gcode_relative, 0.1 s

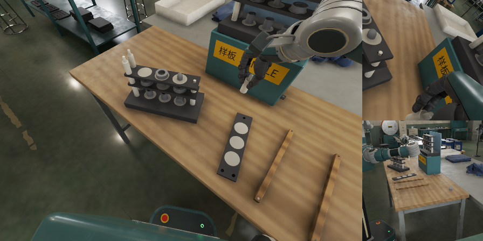R 481 -118 201, -1 -2 -100, 91 41 -2, 12, tips 15 31 124, 24 56 125, 6 60 125, -10 43 56, -22 42 51. Base. Camera 122 8 503, 54 10 -83, 17 -99 0

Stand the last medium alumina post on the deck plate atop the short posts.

G91 G1 X4.8 Y23.1 Z3.3 A0.4 B0.0 C1.0 S0.0
